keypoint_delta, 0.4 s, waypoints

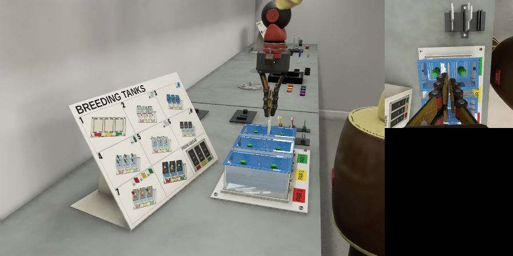R 237 324 1043, 1 100 -1, 95 -1 -30, 2. Base. Camera 479, 0 34 94, 100 1 0

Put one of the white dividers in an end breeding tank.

R501510500503500499494500502 B500500500
